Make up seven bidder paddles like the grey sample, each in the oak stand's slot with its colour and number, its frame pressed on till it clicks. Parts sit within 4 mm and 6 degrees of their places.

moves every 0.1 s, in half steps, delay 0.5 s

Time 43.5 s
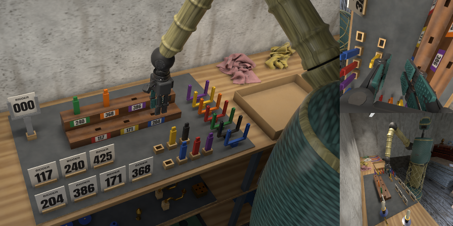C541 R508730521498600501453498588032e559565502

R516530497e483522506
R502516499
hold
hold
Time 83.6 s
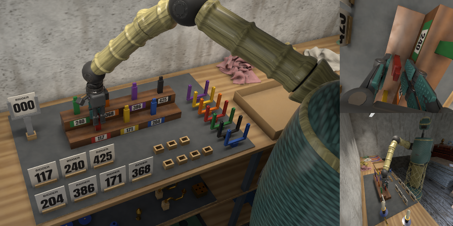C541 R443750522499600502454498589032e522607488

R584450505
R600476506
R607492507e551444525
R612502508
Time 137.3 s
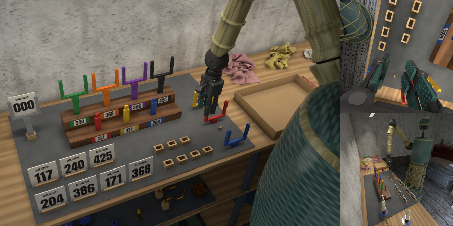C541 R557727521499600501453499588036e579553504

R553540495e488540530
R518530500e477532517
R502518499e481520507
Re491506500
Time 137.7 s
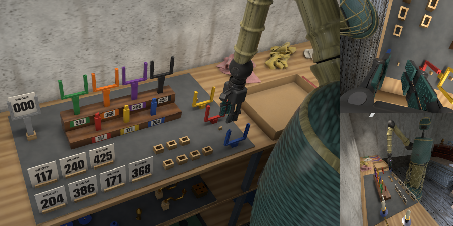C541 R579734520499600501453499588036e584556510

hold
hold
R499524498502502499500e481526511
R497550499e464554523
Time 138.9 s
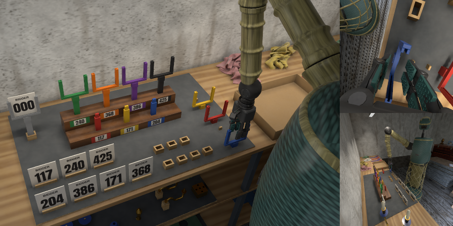C541 R591755519500600501454499589036e572582523

hold
R500500500500500500464
hold
hold
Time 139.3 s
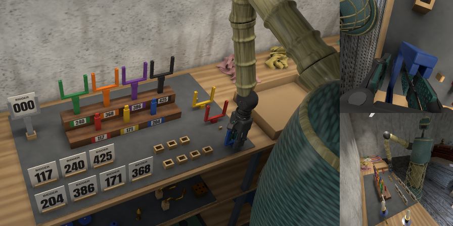C541 R591770519500600501454499589036e567595527

hold
hold
hold
R500488500
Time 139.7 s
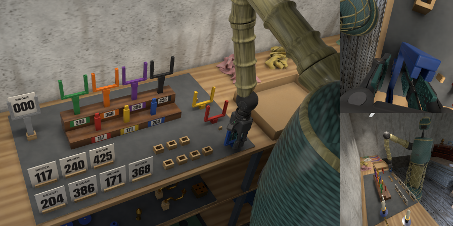C541 R591770519500600501454499589036e567595527

R500470500
R499446498e521442484
R497420499e531414472
R482410504e539402464
R458422513e536412463
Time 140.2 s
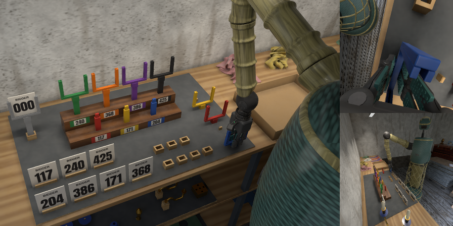C541 R591770519500600501454499589017e567595527

R434444524e521436468
R413464532e509460476
R402474535
R400478536
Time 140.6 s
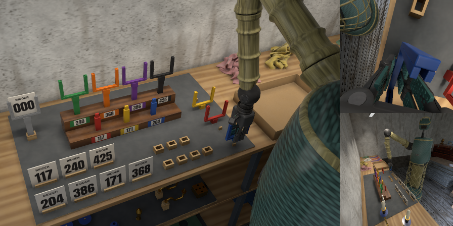C541 R591762519500600501454499589017e571583524

R400478536e501490493
R400478536e501496497
R400478536e496500497
R400480536e490504498
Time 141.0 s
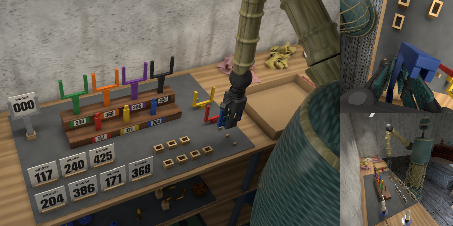C541 R578746524500600501454499589017e576568517

R402480535e486508498
R401478533
R401478533
R402478535
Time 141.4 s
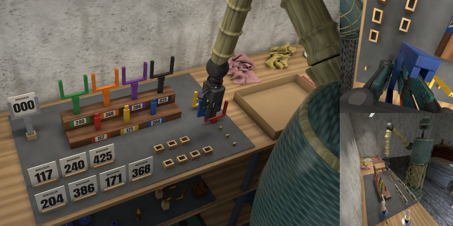C541 R556741532500600501454499589017e575566514

R400480536e480522505
R400482536501498502500e479526507
R410490533
R424500527
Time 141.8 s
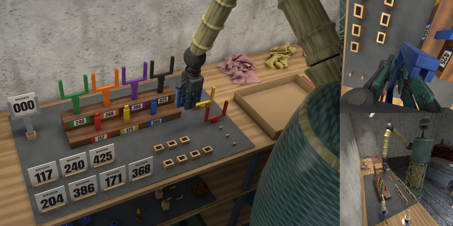C541 R534736540500600501454499589017e572567513

R449512517
R475520507
R496518500
R502508499
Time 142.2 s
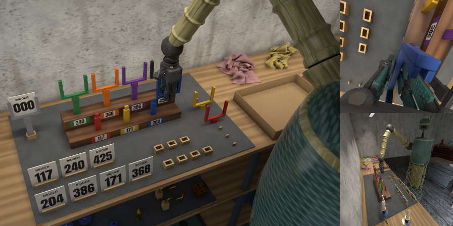C541 R515732546500600501454499589017e566572514

R502502499
hold
hold
R499502498
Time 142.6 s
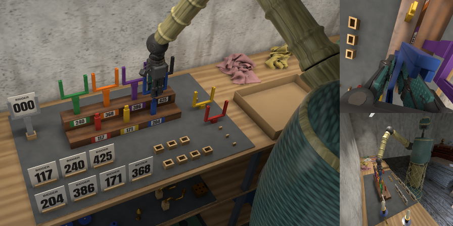C541 R501734552500600501453499588017e561579514

R499506498497500499500
R500510500
R500514500
R500522500
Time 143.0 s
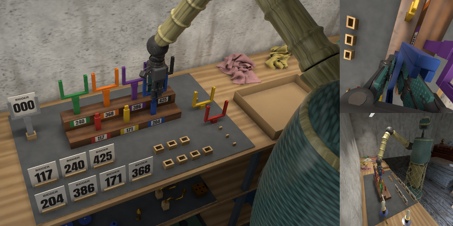C541 R501735552499600501453498588017e560580515

R499530498
R499534498
R499532498e493524508
R501532497e495524509
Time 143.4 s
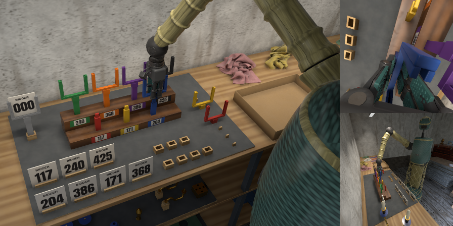C541 R501737552500600500453500588017e560581515

R502538499e493526508
R502540499e494524507
R502538499e494522507
R502520499e498512505
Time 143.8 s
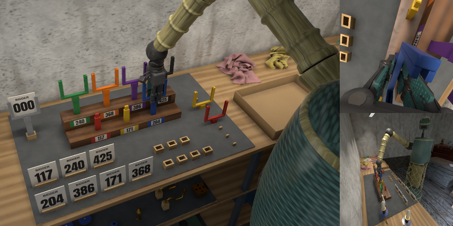C541 R500742552500600500453500588018e558585516

R502504499e504500503
R502488499e508488498
R501474497e509480496
R501470497e509480496
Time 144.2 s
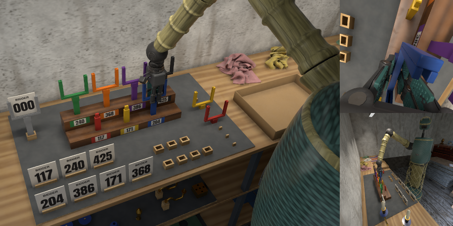C541 R500743552499600501453499588018e558586517

R501480497e505488497
Re502496499
hold
hold
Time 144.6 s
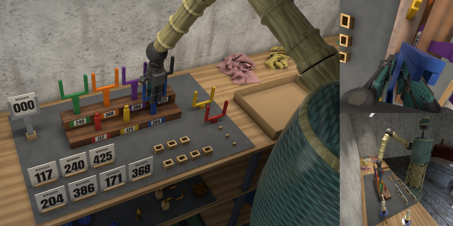C541 R500742552500600500453500588018e558585516

hold
R501508497
R499516498
R499518498
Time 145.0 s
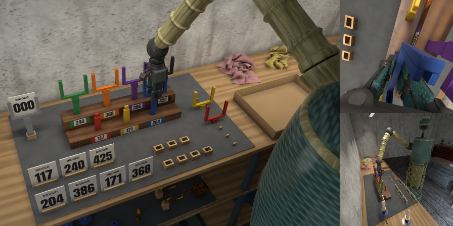C541 R501738552500600501453499588017e560582515

R499514498
hold
R501500497500500500518
hold
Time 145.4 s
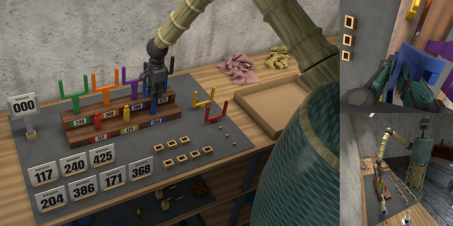C541 R501739552500600501453499588017e559583516

hold
R500500500
R500496500
R500482500
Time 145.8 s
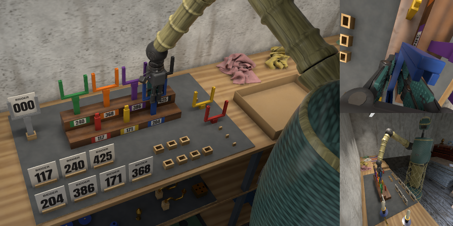C541 R501742552500600500453500588017e558585516

R499460498
R501430497e528452489
R502408499e537438485
R505398502e543434482
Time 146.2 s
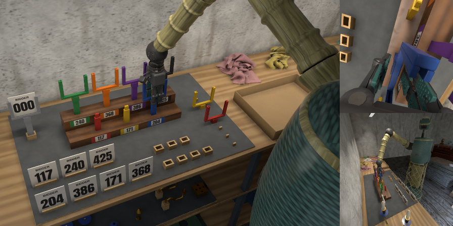C541 R501742552500600500453500588036e558585516

R513404505e545438483
R534426515e552450493
R557452527e558464506
R577484537e560482520
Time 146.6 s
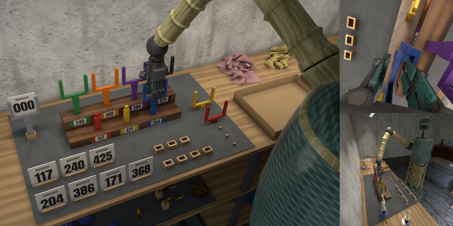C541 R501734552500600500453500588036e561579515

R588506543e559494528
R593520543e558504530
R591524544e556508531
R592526541e556510531
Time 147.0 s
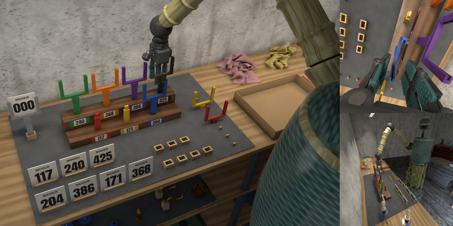C541 R504714553500600501453499588036e572565512

R590528542e556512529
R590530542502500499500e554516530
R587534541
R581546537
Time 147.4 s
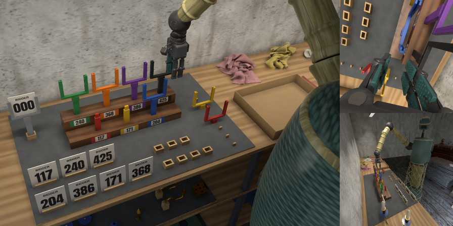C541 R523714562500600500453500588036e585563517

R571560533
R550572523
R530576512e502554532
R513560505e496544524
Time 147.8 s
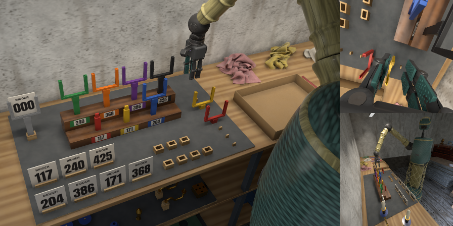C541 R543720572500600500453499588036e598566524

R503536501501500502500e491526513
R499514498e491510504
Re496502500
hold
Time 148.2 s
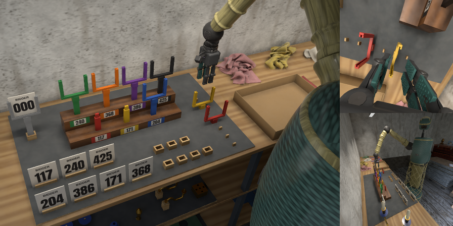C541 R558733579500600500453500588036e604575531

hold
R499524498
R499550498e483538515
R499576498e477558522
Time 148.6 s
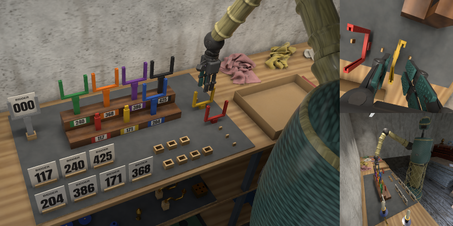C541 R560742580499600501453499588036e603581535

R500590500e474572525
R500592500e475574523
R499578498e480564518
R501548497e488542512
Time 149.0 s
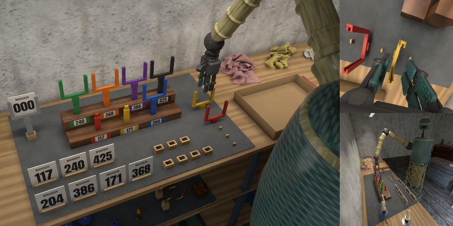C541 R560744580499600501453499588036e602583535

R501522497e496520506
R501506497e499510503
hold
hold
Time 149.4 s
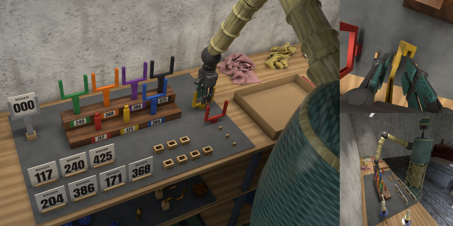C541 R559763580500600500453499588036e597597540

R499498498500502500464
R499498498
hold
hold
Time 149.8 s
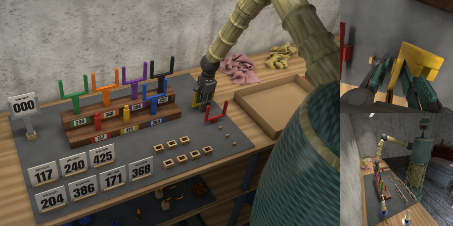C541 R560770580499600501453499588036e595603542

R500496500
R500480500
R499458498
R499426498e519442484
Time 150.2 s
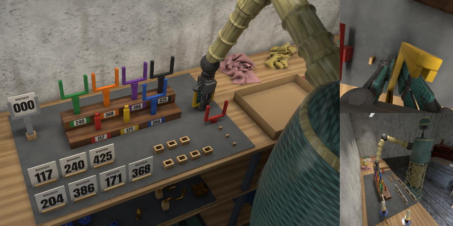C541 R560770580499600501454499589017e595603542

R499402498e527424478
R501392497e531418472
R500392496e532420470
R499392498e535422466
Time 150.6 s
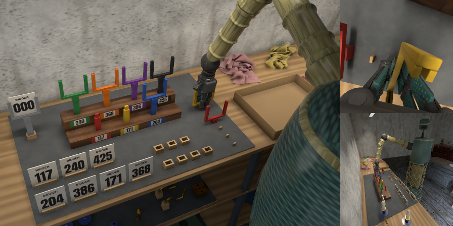C541 R560767580499600501454499589017e595602542

R495390498e532424465
R480396490e518432463
R461406478e499440461
R436428466e473454462
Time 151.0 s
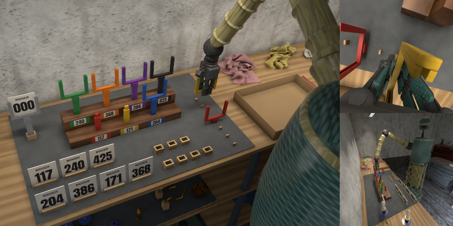C541 R560749580499600501454498589017e601587537

R417448459e455468466
R409468456e442480470
R406478454e438490471
R405482452e436494472
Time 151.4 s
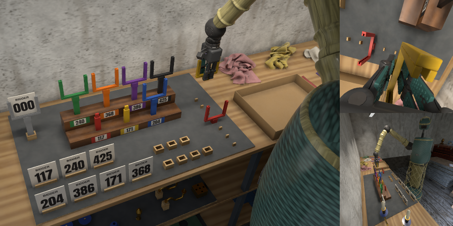C541 R557724579499600501454499589017e607570529

R405482452e438496471
R404484450e438498471
R405484452e438500471
R403482453e440500471
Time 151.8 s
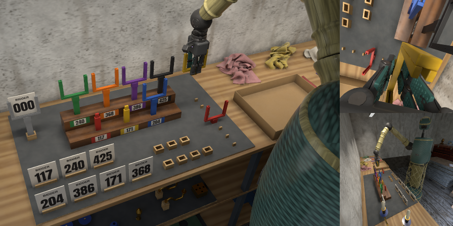C541 R539714570500600501454499589017e598562521

R405484452e442504470
R406484454e444506469
R405484452e444508469
R403486453e441510468
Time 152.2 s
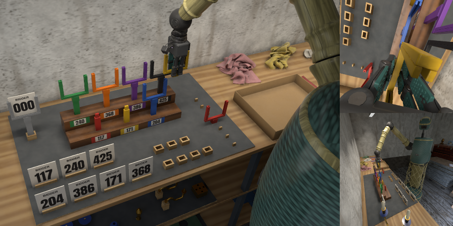C541 R518710559500600501454499589017e584561515

R406494454e439516469
R414516456e438530476
R425540462e440542484
R451570474e445554495
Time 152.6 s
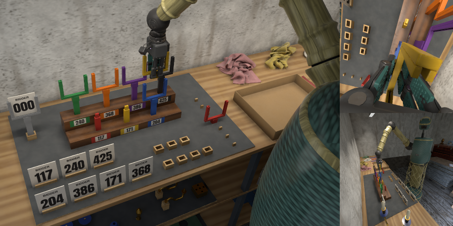C541 R497707549500600501454499589017e570562508

R474592488e452562507
R489598496501500502500e460564514
R497590499e469558514
R502566499e481544511
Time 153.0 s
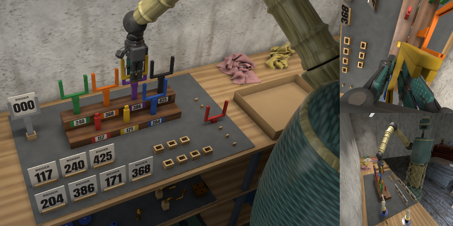C541 R478708539500600501454499589017e557566501

R503540501e487528506
R502516499e495512503
Re499504503
hold
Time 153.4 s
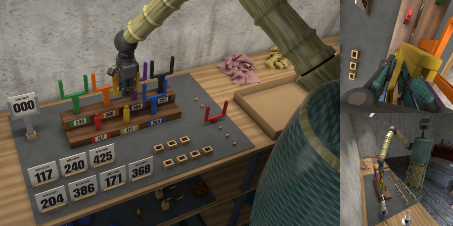C541 R472727537500600500454499589017e546579501

hold
R502504499
R502508499
R500512500
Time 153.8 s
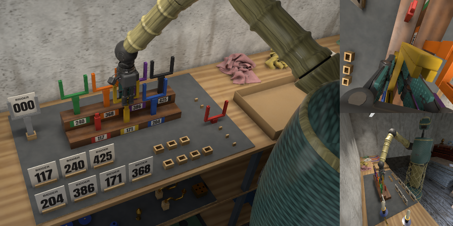C541 R472735537499600501454499589017e542586503

R500516500
R500524500
R500530500
R499532498
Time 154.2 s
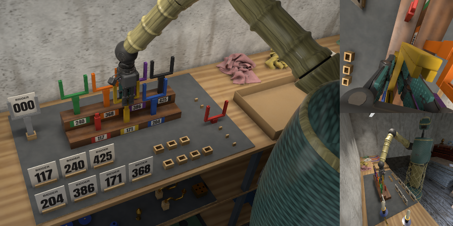C541 R472736537499600501454499589017e542586503

R499532498
R501532497
R502538499
R500540500
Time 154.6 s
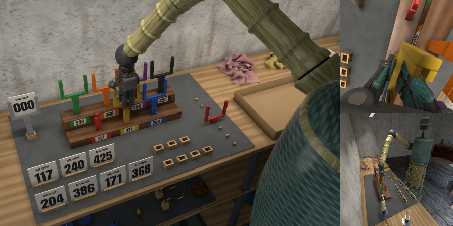C541 R472739537499600501454499589017e541589503

R502538499
R502522499
R502504499e506498504
R502488499e509490505
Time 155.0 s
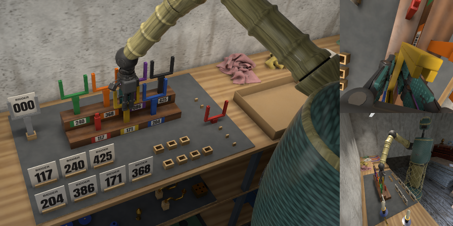C541 R472742537499600502454498589018e539592504

R502474499
R501470497
R501482497
hold
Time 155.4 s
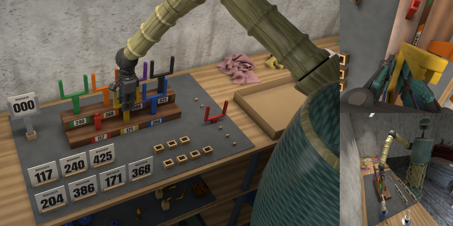C541 R472743537499600501454498589018e540591503

hold
hold
hold
hold
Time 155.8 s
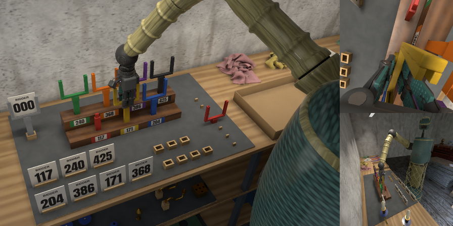C541 R472739537499600501454498589018e541588504

R501506497
R500516500
R500518500
R500512500
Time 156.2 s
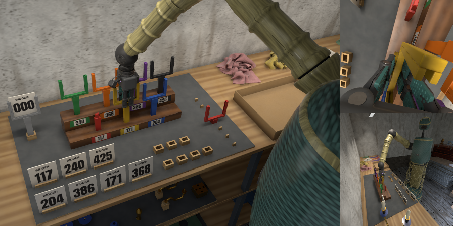C541 R472739537499600501454499589018e542588504

R502506499
R502502499500500500518
hold
hold
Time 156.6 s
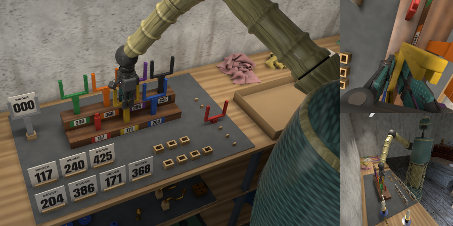C541 R472741537499600501454499589018e541589504

R499500498
R499496498
R499480498
R500460500
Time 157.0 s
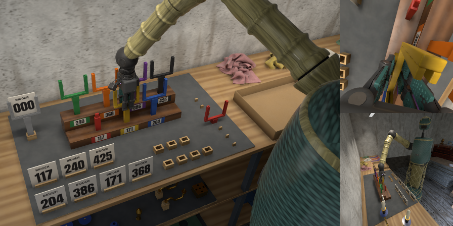C541 R472742537499600500454499589024e541591504

R502430499
R502404499e534436488
R508394498e541430490
R519400502e544432490
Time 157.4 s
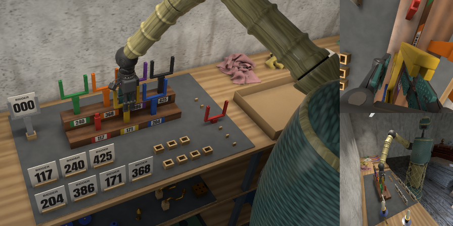C541 R472741537499600501454499589036e541591504

R544422508e551436496
R570446514e560444505
R592474517e564456514
R603494518e562466520
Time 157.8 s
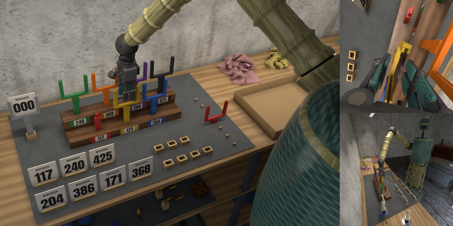C541 R472725537499600501454499589036e545580502

R606508519e559474523
R604512520e557478522
R606514519e556482520
R606512519e558484519
